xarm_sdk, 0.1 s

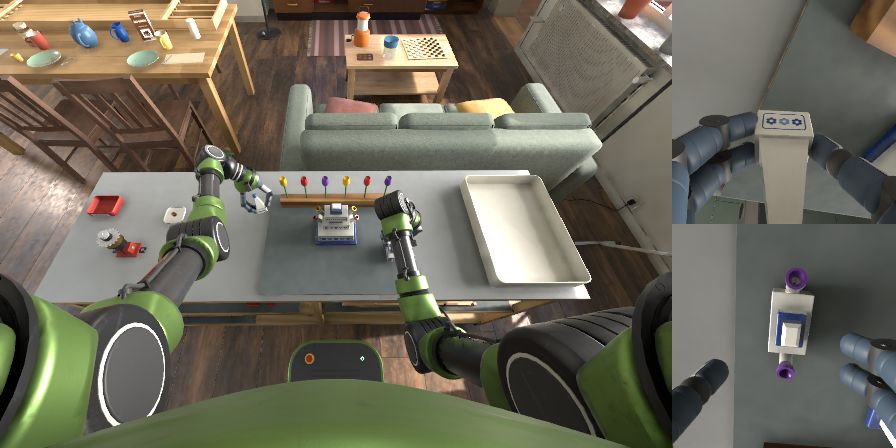R 502 -221 923, 0 0 -100, -21 98 0, 76, tips 0 -47 146, 12 46 146, -12 46 147. L 636 281 929, -23 -18 -96, 33 -94 9, 30, tips 0 23 144, 12 -25 146, -12 -24 146. Base. Head 0 60. Camera 101 1 1734, 49 0 -87, 0 -100 0
right.set_servo_cartesian([502.4, -221.2, 922.8, 179.9, -0.1, -168.0])
right.set_gripper_position(514)
right.move_thumb(0.0, -47.3, 145.6)
right.move_index(11.5, 46.0, 146.5)
right.move_middle(-11.5, 46.1, 146.6)
left.set_servo_cartesian([635.8, 280.7, 929.3, 174.4, 16.0, 17.9])
left.set_gripper_position(204)
left.move_thumb(0.0, 23.0, 144.3)
left.move_index(11.5, -24.6, 146.3)
left.move_middle(-11.5, -24.1, 146.5)
base.move(0.0, 0.0, 0.0)
head.move(-0.1, 60.3)

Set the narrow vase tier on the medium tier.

right.set_servo_cartesian([497.5, -216.6, 902.2, 180.0, -0.2, -178.5])
right.set_gripper_position(515)
right.move_thumb(0.0, -47.5, 145.6)
right.move_index(11.5, 45.6, 146.4)
right.move_middle(-11.5, 46.4, 146.6)
left.set_servo_cartesian([635.6, 280.6, 929.4, 174.4, 16.1, 17.9])
left.set_gripper_position(103)
left.move_thumb(0.0, 3.8, 137.3)
left.move_index(11.5, -6.7, 140.3)
left.move_middle(-11.5, -4.2, 139.6)
